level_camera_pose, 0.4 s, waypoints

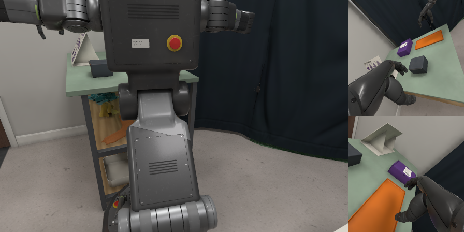R -63 158 1234, -13 97 22, -48 -26 84, 79, tips 15 0 124, 24 94 125, 7 94 125, -10 40 66, -22 39 60. L -555 96 1013, 9 98 15, -53 18 -83, 70, tips 15 -5 125, 24 -89 125, 6 -89 126, -10 -40 66, -21 -39 60. Base. Camera 1148, 1 44 90, 100 -2 0
R484539558487597522452474584079t500500500i500500500m500500500r500500500l500500500 L361524503509598515447518417070t500500500i500500500m500500500r500500500l500500500 B500500500

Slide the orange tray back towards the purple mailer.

R502524560493599513451486586080t500499500i500501500m500501500 Ll501500499
